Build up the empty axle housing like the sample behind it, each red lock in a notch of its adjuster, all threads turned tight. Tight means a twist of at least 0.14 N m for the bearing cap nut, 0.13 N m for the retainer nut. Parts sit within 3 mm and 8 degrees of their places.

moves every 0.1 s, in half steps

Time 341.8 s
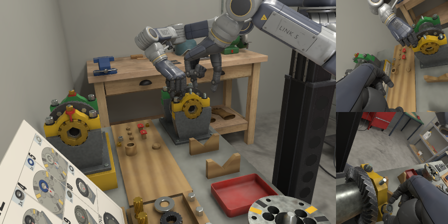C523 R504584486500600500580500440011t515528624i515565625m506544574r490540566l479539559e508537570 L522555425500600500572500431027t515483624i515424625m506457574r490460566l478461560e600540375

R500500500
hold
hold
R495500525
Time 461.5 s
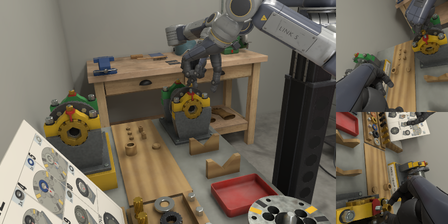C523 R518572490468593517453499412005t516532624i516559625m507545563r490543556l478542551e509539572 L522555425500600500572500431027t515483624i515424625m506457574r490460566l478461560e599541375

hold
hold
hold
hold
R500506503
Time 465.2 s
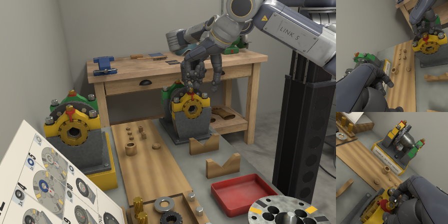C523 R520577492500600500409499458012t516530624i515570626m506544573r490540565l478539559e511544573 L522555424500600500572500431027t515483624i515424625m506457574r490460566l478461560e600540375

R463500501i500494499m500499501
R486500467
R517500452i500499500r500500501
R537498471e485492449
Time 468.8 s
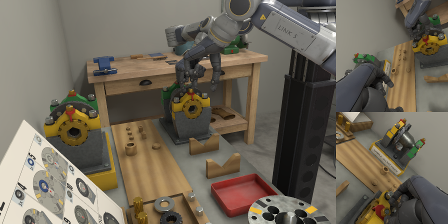C523 R517577489500600500409500458014t511524625i515564625m506543574r490540566l478539560e508539570 L522555425500600500572500431027t515483624i515424625m506457574r490460566l478461560e599540375

R540498505
R518500538
R488500552
R466500534e518492551
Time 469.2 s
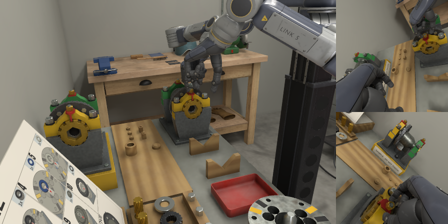C523 R521577491500600499409499458012t515529625i516569627m506543574r490540566l478539560e510540574 L522555424500600500572500431027t515483624i515424625m506457574r490460566l478461560e600540375

R465500502
R486500467
R515500450
R536498470t502501500
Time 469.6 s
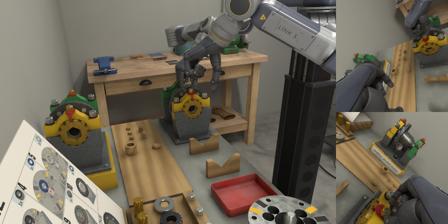C523 R517578489500600500409500458014t511525625i515564626m506543574r490540566l478539560e508539570 L522555425500600500572500431027t515483624i515424625m506457574r490460566l478461560e599540375

R540498502t505505499
R519500537e509496530
R489500554e522498568
R465500536i499499499e521500553
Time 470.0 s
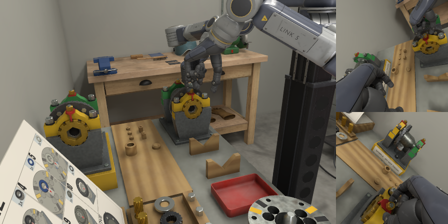C523 R521577491500600499409499458011t516530624i516569626m506543574r490540566l478539560e510539574 L522555424500600500572500431027t515483624i515424625m506457574r490460566l478461560e600540375

R465500502i500494498e506498515
R486498467
R514498449i500500501
R527498465t502501500i500501501
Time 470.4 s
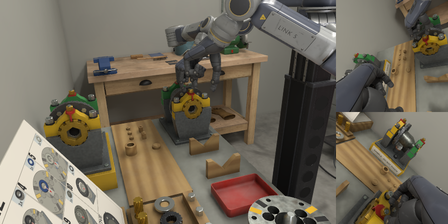C523 R517578489500600500409500458014t511524625i515564625m506543574r490540566l478539560e508539570 L522555425500600500572500431027t515483624i515424625m506457574r490460566l478461560e599540375

R524500494
R510500519t502504500
R497500529t501501500
R495500522
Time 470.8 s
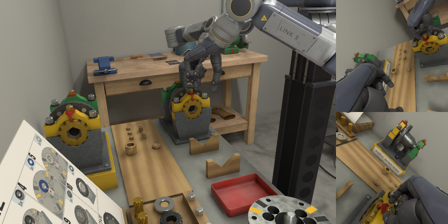C523 R519578489500600500409500458009t515530624i515565626m506543574r490540566l478539560e509540570 L522555424500600500572500431027t515483624i515424625m506457574r490460566l478461560e600540375

Rt500499500
hold
hold
hold
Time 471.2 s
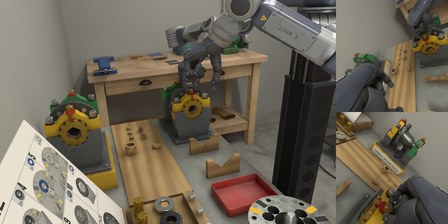C523 R518578491500600500409500458010t515529624i515565626m506543574r490540566l478539560e509540572 L522555425500600500572500431027t515483624i515424625m506457574r490460566l478461560e599540375

R518498494
R530498491e491494464
R513500516e504494508
R487500541i500497499e520498558
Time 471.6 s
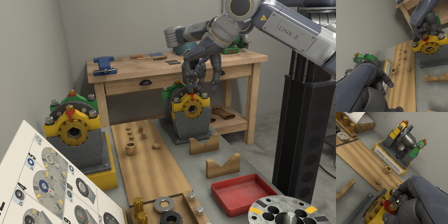C523 R522578489500600500409500458011t515529624i515566626m506543574r490540566l478539560e508539569 L522555425500600500572500431027t515483624i515424625m506457574r490460566l478461560e599540375

R466500532i499496499
R463500503i499493498
R484500469i500497499
R515500450i500500501
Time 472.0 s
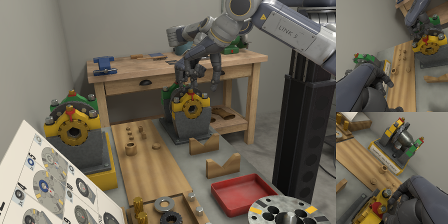C523 R516578491500600500409500458011t513528624i515563625m506543574r490540566l478539560e510540573 L522555426500600500572500431027t515483624i515424625m506457574r490460566l478461560e599540375

R537498471t502502500i500501501e487496447
R541498503t505506499e495496481
R519500537t501503500e510500529
R488500552t500501500e522502568
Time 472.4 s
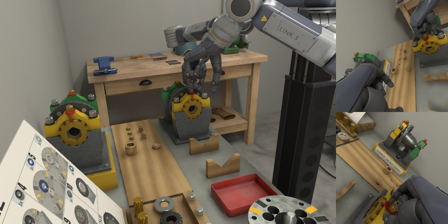C523 R522578489500600500409500458010t515530624i516565626m506543574r490540566l478539560e508539569 L522555424500600500572500431027t515483624i515424625m506457574r490460566l478461560e600540375

R463500535i499499499
R462500502i500494498
R486500467i500498499
R517500452
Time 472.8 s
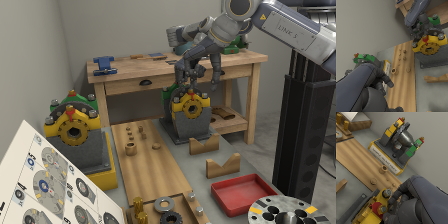C523 R515578491500600500409500458010t512528624i515564625m506543574r490540566l478539560e510540573 L522555426500600499572500431027t515483624i515424625m506457574r490460566l478461560e599540375

R538498469t503501500
R540498502t507505499e495498481
R517500535e509496530
R488500552t500501500e522498565
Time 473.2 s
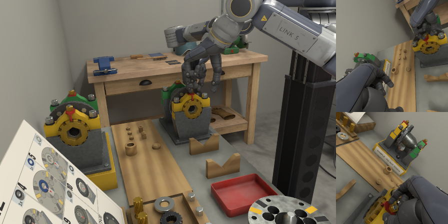C523 R522578489500600500409500458010t516530624i516565625m506543574r490540566l478539560e508540569 L522555424500600500572500431027t515483624i515424625m506457574r490460566l478461560e600540375

R466500534t499500500i499499500
R463500503i500494499
R486498467i500498500
R517500449
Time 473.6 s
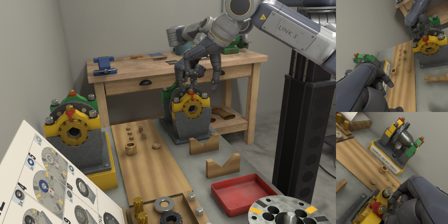C523 R515578491500600500409500458010t512528624i515564625m506543574r490540566l478539560e510540573 L522555426500600500572500431027t515483624i515424625m506457574r490460566l478461560e599540375

R538500469
R541498503t507506500e495496481
R518498538t502503500
R488498552t500501500
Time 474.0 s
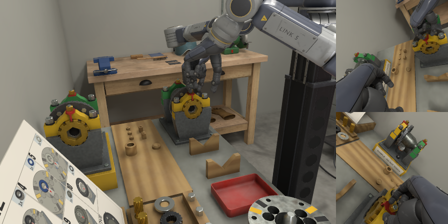C523 R522578489500600499409500458009t516530624i516565626m506543574r490540566l478539560e508540569 L522555424500600500572500431027t515483624i515424625m506457574r490460566l478461560e600540375

R466500534t499500500
R461502506i499493499
R484500469e488494464
R514498449i500499500e478494432
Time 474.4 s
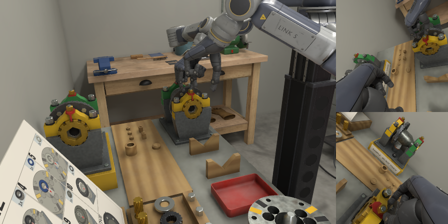C523 R515578491500600500409500458010t513528625i515564626m506543574r490540566l478539560e510540573 L522555426500600499572500431027t515483624i515424625m506457574r490460566l478461560e599540375

R527498465e485496449
R526498490t509506500i500501500
R512500517t504504499
R497500529500494500500t501501500
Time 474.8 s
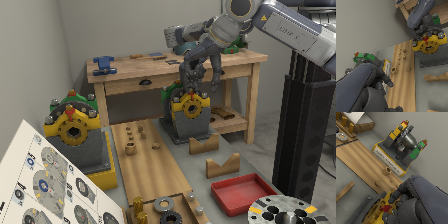C523 R520578487500600500409500458009t515529625i515564626m506543574r490540566l478539560e508539568 L522555424500600500572500431027t515483624i515424625m506457574r490460566l478461560e600540375

R495500522500460500500
R500498510500430500500e539498594
R500498503499448502500t499500500e529498568
R500498500499480502500
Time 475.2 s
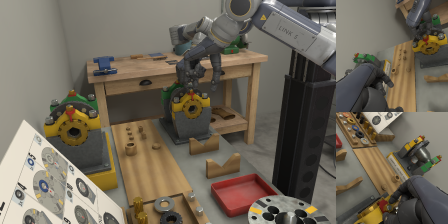C523 R518578491499600500429500430009t515530625i515565626m506543574r490540566l478539560e514539583 L522555425500600500572500431027t515483624i515424625m506457574r490460566l478461560e600540375

hold
hold
hold
hold
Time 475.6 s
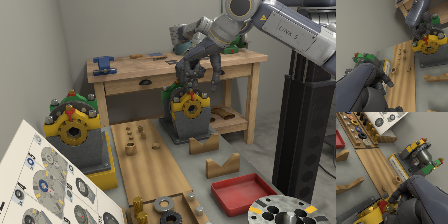C523 R518578490499600500430500429010t515529625i515565626m506543574r490540566l478539560e514539584 L522555425500600500572500431027t515483624i515424625m506457574r490460566l478461560e599540375

R503500503
R503500503
R503500503
hold
hold
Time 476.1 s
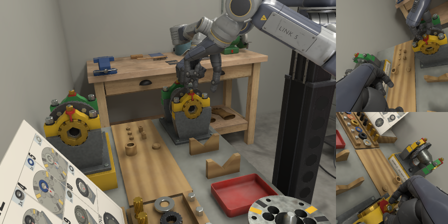C523 R519578490499600500430500429010t515529625i515565626m506543574r490540566l478539560e515539584 L522555425500600500572500431027t515483624i515424625m506457574r490460566l478461560e599540375

R502500501500488500500
R502500501500474500500
R500498503500468500500
R500498503498468499500
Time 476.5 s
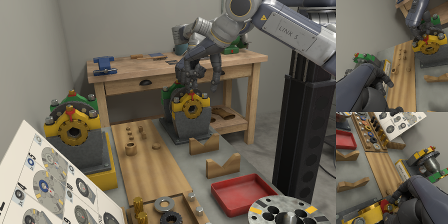C523 R519578490499600500442500419009t515529625i515565626m506543574r490540566l478539560e517540588 L522555425500600500572500431027t515483624i515424625m506457574r490460566l478461560e599540375

R500500503498470499500
R503500503500476500500
R502498501500486500500
R502498501
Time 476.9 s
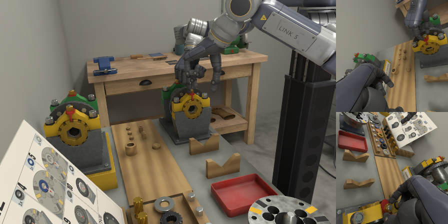C523 R518578491500600500457500410009t515529625i515565626m506543574r490540566l478539560e519540592 L522555425500600500572500431027t515483624i515424625m506457574r490460566l478461560e599540375

Re500496500
hold
hold
Rt500505500i500495500
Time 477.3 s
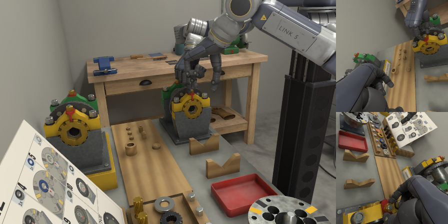C523 R519578491500600500457500410009t515529625i515565626m506543574r490540566l478539560e519540592 L522555425500600500572500431027t515483624i515424625m506457574r490460566l478461560e600540375

Ri500494500
Rt500505500i500496500
Rt500501499i500496499
Rt501513496i502485495m500500499r500501498l501500499
Rt503524490i505474489m500500497r500500497l501500497
R503500503500502500500t504532486i507467484r500500497
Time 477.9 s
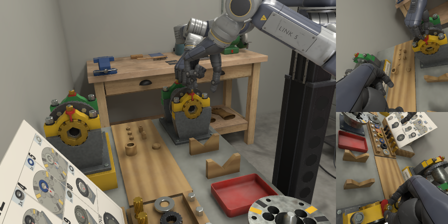C523 R518578491500600500457500410003t515534624i515561626m506543572r490540564l479539558e519540592 L522555425500600500572500431027t515483624i515424625m506457574r490460566l478461560e600540375

R503500503500504500500m500500497r500500497l501500497
R503498503500510500500m500500497r500500497
R503498503500516500500m500500497r500500497l501500498
R500500503500522500500m500500497r500500497l500500498
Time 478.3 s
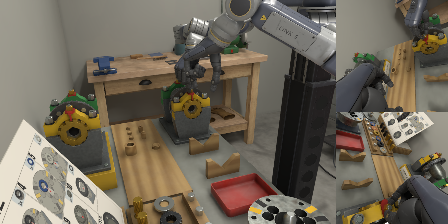C523 R519578490500600500451500413002t514535624i515560626m507544569r490540561l479539555e519540591 L522555425500600500572500431027t515483624i515424625m506457574r490460566l478461560e600540375

R500500503502524501500
R500498503502524501500m500500497r500501497l500501498
R500498503500524500500e487494481
R499500504500520500500t509531485m500500497l500501498
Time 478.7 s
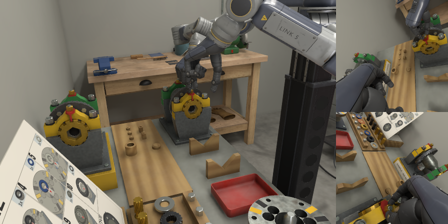C523 R519578490500600500438500422002t511535624i516560626m507544566r490540558l479540553e516540587 L522555425500600500572500431027t515483624i515424625m506457574r490460566l478461560e600540375

R501500506500516500500
R501498506502512501500i506469485m500501498r500501499l500501499
R499498504502510501500
R499498504500512500500
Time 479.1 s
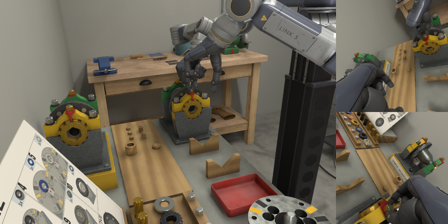C523 R519578490500600500429500430002t511535624i517560626m507545563r490541557l478541551e514539584 L522555425500600500572500431027t515483624i515424625m506457574r490460566l478461560e599540375

R501498506500512500500t511531486r499502499
R501500506500512500500
R501500506502512501500
R502498504502510501500
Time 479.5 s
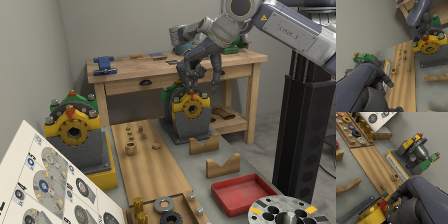C523 R519578490500600500423500436003t511535624i517560626m507545563r490543556l478541551e513540581 L522555425500600500572500431027t515483624i515424625m506457574r490460566l478461560e599540375

R501498506500510500500t512531485
R501498506500512500500
R501500506500512500500t513531485
R502500504500512500500
